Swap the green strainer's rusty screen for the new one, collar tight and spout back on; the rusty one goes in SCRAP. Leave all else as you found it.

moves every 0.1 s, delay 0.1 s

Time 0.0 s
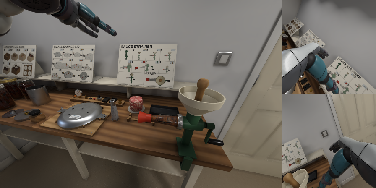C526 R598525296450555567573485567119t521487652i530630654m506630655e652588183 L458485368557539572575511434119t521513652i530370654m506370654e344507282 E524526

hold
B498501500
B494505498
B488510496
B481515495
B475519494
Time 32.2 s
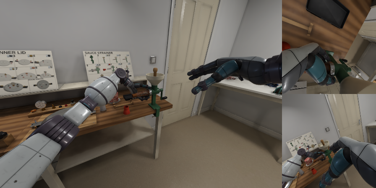C523 R552526334424555535532485593119t521487652i530630654m506630655e653590260 L512572417599514493512404474059t521485654i530404655m505406655e419574313 E496523

L501497498535500515500t501507500e469504489
L501496497537499516500t501502500
L501495496537499517500t501498500
L502497495537500517500
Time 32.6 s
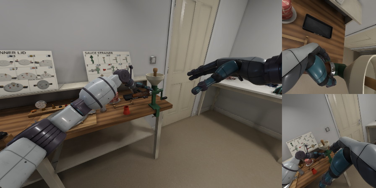C523 R552527334424555535532485593119t521487652i530630654m506630655e653590260 L512571417593537506531432433074t521491654i530397655m505396655e408575310 E496523

L503497496537500516500
L503498496537500516500e481511489
L503499495537500516500e484514489
L503499495537500516500e489520488
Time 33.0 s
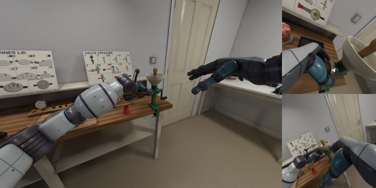C523 R552526334424555535532485593119t521487652i530630654m506630655e653590260 L513571416581550529542485411072t522488654i530396655m505396655e399578305 E496523

L503500495537500515500e494528487
L502501496538500515500e498534486
L502503496537500515500e502540485
L502503497536499515500e507542484
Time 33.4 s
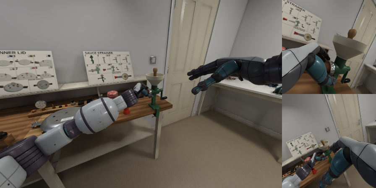C523 R552527334424555535532485593119t521487652i530630654m506630655e653590260 L513571415569546555538541417072t522488654i530396655m505396655e396587300 E496523

L502503497534499514500
L501502498532500513500
L501503499529500511500e519547482
L500504500523500509500
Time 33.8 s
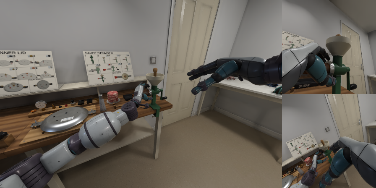C523 R552527334424555535533485593119t521487652i530630654m506630655e653590260 L514571414561530573524581446072t522488654i530396655m505396655e399604294 E496523

L500504501516500506500
L499502501509500503500
hold
hold
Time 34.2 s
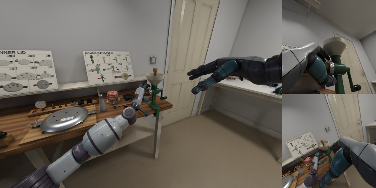C523 R552526334424555535533485593119t521487652i530630654m506630655e653590260 L514572414559521578516591463072t522488654i530396655m505396655e404615289 E496523

hold
L500500501m501501500
L500500501499500499500t500497500i500504500m501505500
Lt500493500i500507500m500508500
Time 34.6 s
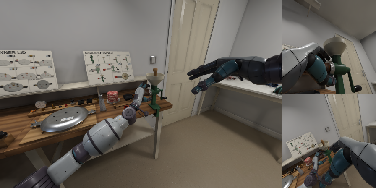C523 R552526334424555535533485593119t521487652i530630654m506630655e653590260 L514571415559520578517591463071t522488654i530396655m506396655e405616289 E496523

L500500500499500499500t500490500i500510500m500510500
L500500500498500499500t500489500i500511500m500511500
L500499500498500499500t500490500i500511500m500511500
L500499500496500498500t500499499i500502499m500501499
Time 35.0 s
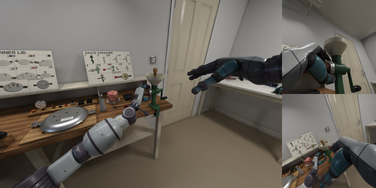C523 R552526334424555535533485593119t521487652i530630654m506630655e653590260 L514571415559521578519590461054t521481654i530406655m506407655e405615289 E496523

L500499501492500497500t501491498i500505498m500502498
L500499501486500494500t501483497i500509498m500504498e488476510
L499498501481500491500t502481497i500511498m500506498
L499498502476500489500t502480497i500513498m500508498e485463515
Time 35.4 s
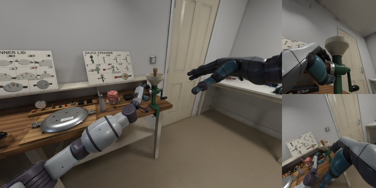C523 R552527334424555535533485593119t521487652i530630654m506630655e653590260 L514571415561528574525582449053t521480653i530407654m506407654e402610291 E496523

L499498502472500488500
L498498503469500488500
L498499503468501487500e491460515
L498500503469501487500
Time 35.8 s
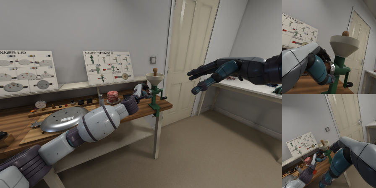C523 R552527334424555535533485593119t521487652i530630654m506630655e653590260 L513571416568542560537551422052t521480653i531408654m505408654e398597297 E496523

L498500503469500487500
L498501503469500488500e501470512
L499501504469500488500
L498502504469500487500
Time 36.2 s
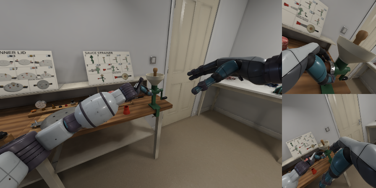C523 R552526334424555535533485593119t521487652i530630654m506630655e653590260 L513570416578549540543506410052t522480653i531407654m505408654e397584302 E496523

L498502504469500487500e509483509
L498503504469501487500e512485510
L498503504469500487500e514488510
L498504503469500487500e518493510
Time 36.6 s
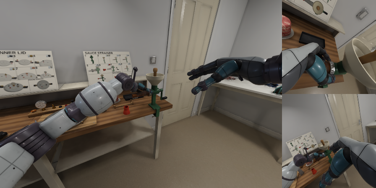C523 R552526334425555535533485593119t521487652i530630654m506630655e653590260 L513571417588545518538459417052t523480653i531408654m505409654e400577306 E496523

L498504503469500487500e519494509
L499505503470500487500
L499505503470500487500
L499505503470500487500
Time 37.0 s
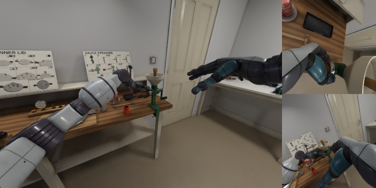C523 R552526334425555535533485593119t521487652i530630654m506630655e653590260 L513571417595530502526421444052t523480653i531408654m505409654e408575310 E496523

L499506502470500487500
L499505502473500489500
L499505501477500491500
L499504501483500493500
